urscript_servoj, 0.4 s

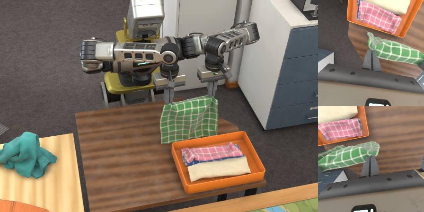R joints 134 8 -104 75 -49 94 -116, 414 8 1028, 6 0 -100, 1 -100 0, 2. L joints 132 39 -100 93 -60 104 -125, 415 180 1028, 7 1 -100, 0 -100 -1, 2. Torso joints 234. Base. Camera 1632 -407 2164, -71 22 -67, 28 96 2
servoj([2.3466, 0.1366, -1.8066, 1.3145, -0.8590, 1.6463, -2.0301]) # right
rq_move(250) # right
servoj([2.3102, 0.6871, -1.7443, 1.6218, -1.0424, 1.8068, -2.1887]) # left
rq_move(250) # left
set_torso([0.234])
set_base([0.000, 0.000, 0.0000])

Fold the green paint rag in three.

servoj([2.3427, 0.1848, -1.7934, 1.4751, -0.8446, 1.5878, -1.9347]) # right
rq_move(253) # right
servoj([2.2998, 0.7574, -1.7361, 1.7759, -1.0217, 1.7769, -2.1086]) # left
rq_move(255) # left
